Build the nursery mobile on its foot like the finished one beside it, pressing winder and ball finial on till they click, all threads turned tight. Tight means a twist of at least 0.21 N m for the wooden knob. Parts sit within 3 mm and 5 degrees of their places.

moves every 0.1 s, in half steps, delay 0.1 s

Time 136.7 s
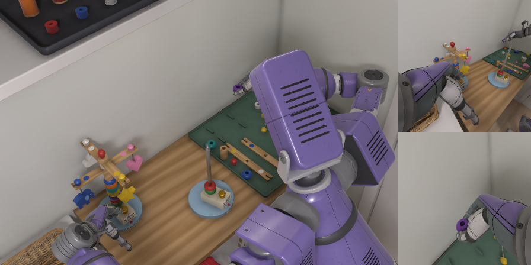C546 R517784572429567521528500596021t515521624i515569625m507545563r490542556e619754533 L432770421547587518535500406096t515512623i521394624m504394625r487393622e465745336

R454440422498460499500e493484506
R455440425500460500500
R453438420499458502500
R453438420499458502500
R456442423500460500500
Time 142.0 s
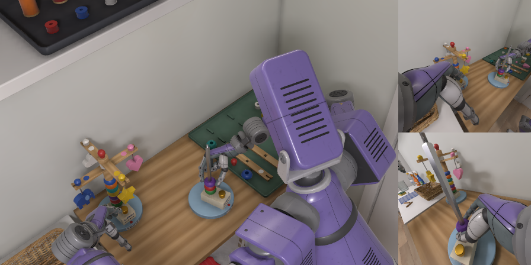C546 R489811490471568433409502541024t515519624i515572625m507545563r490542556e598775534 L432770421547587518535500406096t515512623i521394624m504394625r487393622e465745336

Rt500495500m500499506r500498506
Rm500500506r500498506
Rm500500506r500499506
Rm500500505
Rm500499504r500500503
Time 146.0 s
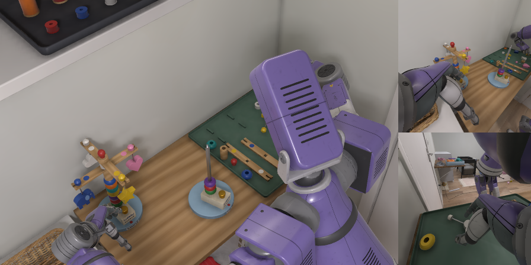C546 R583820574552585509517500402034t515513624i515581625m507543574r490540566e590753541 L432770421547587518535500406096t515512623i521394624m504394625r487393622e465745336

R549508537498466504500
R535506529499474502500
R522504519500484500500
R511502509500492500500
R505500504
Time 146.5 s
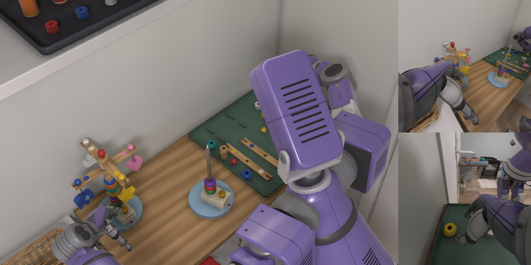C546 R593822582546586520541500409034t515513624i515581625m507543574r490540566e595753540 L432770421547587518535500406096t515512623i521394624m504394625r487393622e465745336

R502500501
hold
R500500500
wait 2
R515508507502498501500
R529516513
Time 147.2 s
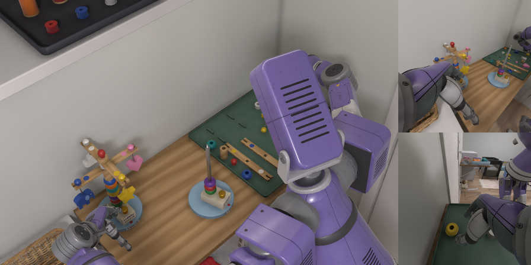C546 R595822583546586521543499410034t515513624i515581625m507543574r490540566e595753540 L432770421547587518535500406096t515512623i521394624m504394625r487393622e465745336

R538524517
R532530517499500502500
R521532512
R509530504
R502522501
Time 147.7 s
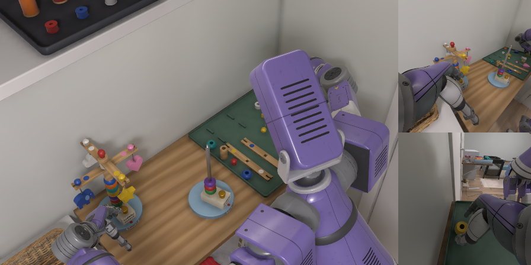C546 R602829587544587522544500410034t515513624i515581625m507543574r490540566e595757540 L432770421547587518535500406096t515512623i521394624m504394625r487393622e465745336

R500514500
hold
R500502500
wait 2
Rt500505500i500495500
hold
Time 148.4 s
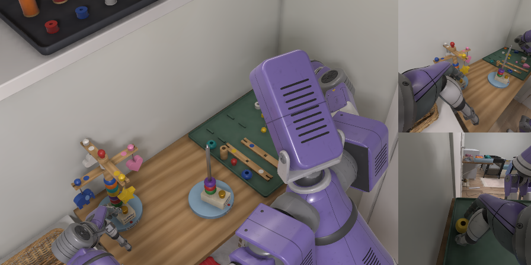C546 R602832587544587522544500410034t515513624i515581625m507543574r490540566e593759540 L432770421547587518535500406096t515512623i521394624m504394625r487393622e465745336

Rt500505500i500495500
Rt500504500i500495500
Rt500504500i500495500
Rt500504500i500495500
Rt500504500i500495500
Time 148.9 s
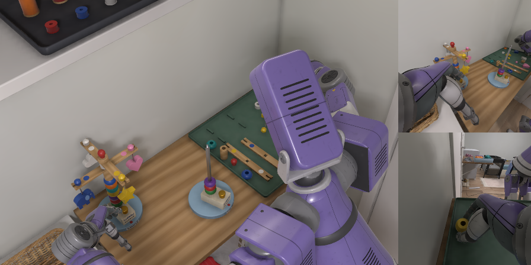C546 R602832587544587522544500410024t515519625i515574625m507543574r490540566e593759540 L432770421547587518535500406096t515512623i521394624m504394625r487393622e465745336

Rt500501500i500499500
Rt500505499i501495499
Rt500509498i501491498m500500497r500500497
Rt501512497i502488497
Rt501511498m500500497r500500497
R500486500t501512498i501488498m500500497r500500497
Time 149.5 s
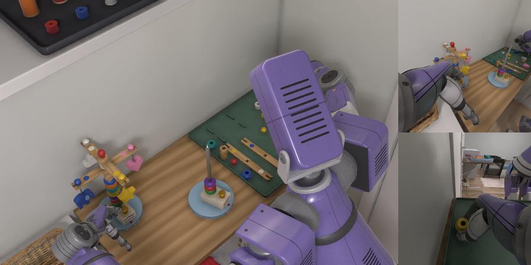C546 R602832587544587522544500410019t515522624i515570625m507543571r490540563e593759540 L432770421547587518535500406096t515512623i521394624m504394625r487393622e465745336

R498462499m500500497e514472502
R487442490500508500500m500500497r500500497e519462502
R470434474500520500500
R452438461500530500500m500500497r500501497
R442446452500536500500
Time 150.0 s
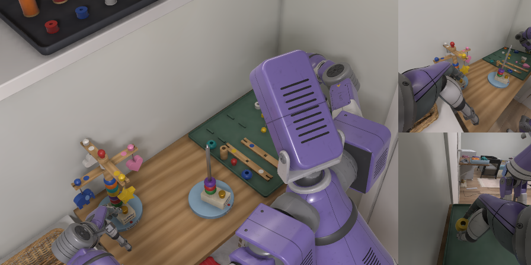C546 R599822584546587519538501408019t515522624i515570626m507543567r490540559e597752540 L432770421547587517535500406096t515512623i521394624m504394625r487393622e465745337

R438458448498538499500e490480502
R440462449498538499500m500501498r500501499e488470501
R437460450498540499500e489468500
R438460448500540500500e497474501
R438460448500540500500m500501499r500501499e503476499
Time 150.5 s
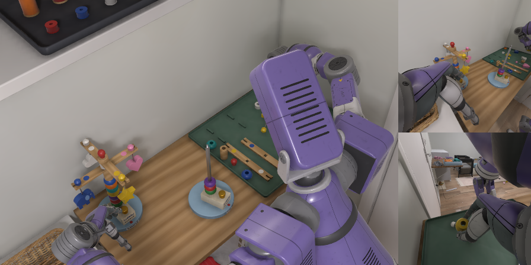C546 R584809571550587504506501400020t515522624i515570626m507544564r490542557e596746540 L432770421547587518535500406096t515512623i521394624m504394625r487393622e465745336

R440462449498540499500
R440462449497540501500
R438460448499542502500
R440460449500542500500
R438460448500540500500
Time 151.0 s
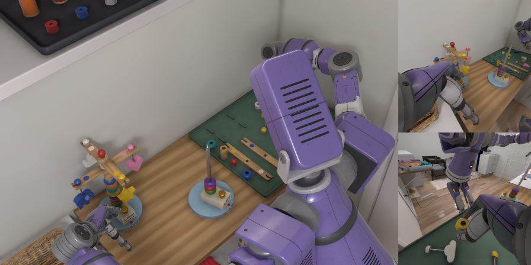C546 R569800558548587488475500403020t515522624i515570626m507545563r490543556e599741540 L432770421547587518535500406096t515512623i521394624m504394625r487393622e465745336

R438460448499540502500e520486496
R440462449499540502500e523484493
R440462447499540502500e522488495
R439460446497540501500
R440462449497540501500
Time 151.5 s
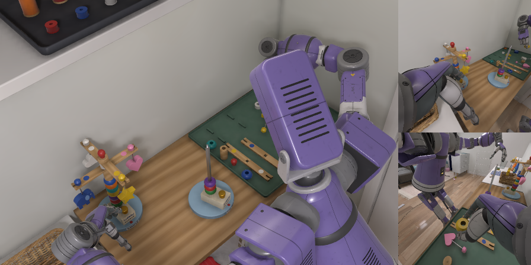C546 R553789544541587472442501418020t515522624i515570626m507545563r490543556e604738538 L432770421547587518535500406096t515512623i521394624m504394625r487393622e465745336

R440460449499542502500
R442462448500540500500
R440460447499540502500
R440460449499540502500e514490493
R440460449499540502500e512486492
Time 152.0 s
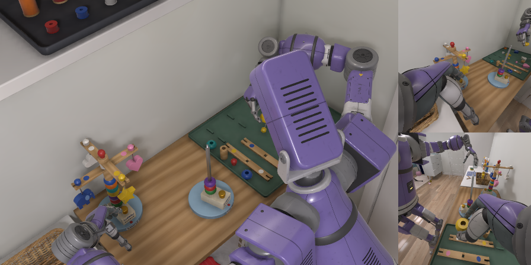C546 R535777528527587458416501446020t515522624i515570626m507545563r490543556e609737537 L432770421547587518535500406096t515512623i521394624m504394625r487393622e465745336

R440460447499540502500e507482494
R440462447499540502500
R440458447499542502500
R442462448500540500500
R442464448500538500500
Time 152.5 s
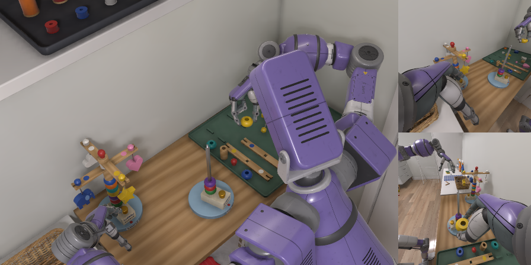C546 R519767514511586451402501480020t515522624i515570626m507545563r490543556e610732536 L432770421547587518535500406096t515512623i521394624m504394625r487393622e465745336

R442470448499538502500
R446474449499540502500
R447478452499540502500e473474501
R450486456499540502500e462476501
R450496456500540500500e455474502
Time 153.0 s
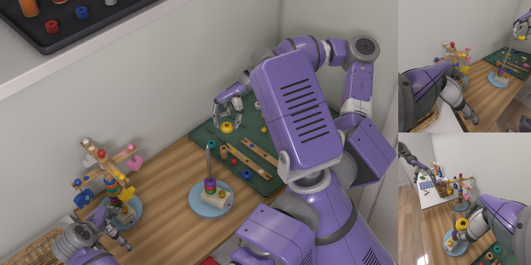C546 R503759501493587451401500515020t515522624i515570626m507545563r490543556e604725536 L432770421547587518535500406096t515512623i521394624m504394625r487393622e465745336

R454502460500538500500e452470498
R459508464500536500500e451470498
R469512475499528502500e459484499
R479510484499520502500e469494501
R490508493e484500502
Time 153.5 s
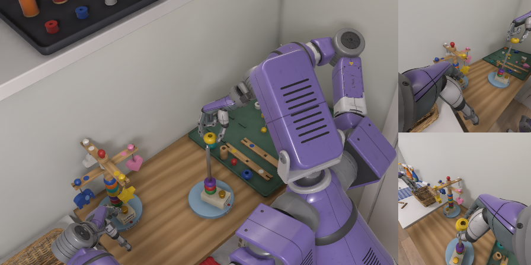C546 R492759492479587455410500543020t515522624i515570626m507545563r490543556e592718536 L432770421547587518535500406096t515512623i521394624m504394625r487393622e465745336

R497504497500506500500e493502501
Re497504501
R500500500
hold
hold
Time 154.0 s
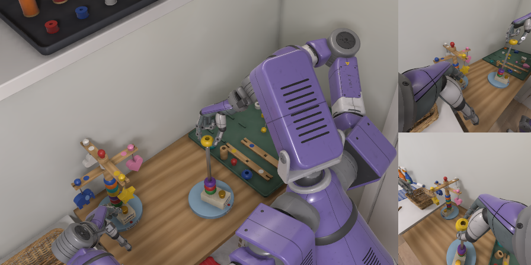C546 R490761490475587457413500550020t515522624i515570626m507545563r490543556e589718536 L432770421547587518535500406096t515512623i521394624m504394625r487393622e465745336

hold
R497512501501500498500
R497526501502500496500
R497534501502500496500
R500540500
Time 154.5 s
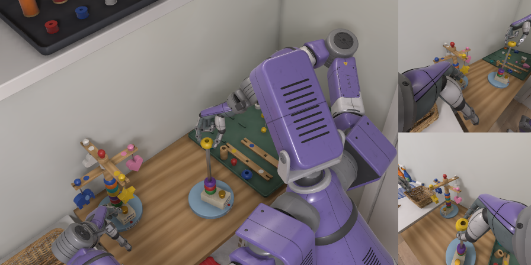C546 R489764490477587458413501550020t515522624i515570626m507545563r490543556e588719536 L432770421547587518535500406096t515512623i521394624m504394625r487393622e465745336

R500560500e490520507
R500582500e485530509
R500598500e482542512
R500600500
R500600500
